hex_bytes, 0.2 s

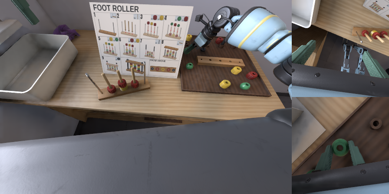R 257 397 526, -35 90 25, 59 0 81, 37. L -328 118 264, 1 100 -9, 100 0 10, 110. Base. Head -6 63. Camera 1202, 0 89 45, 100 0 0

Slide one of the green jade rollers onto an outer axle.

79D66B6AA7D480B860B4A800800800800800800000800800800800800
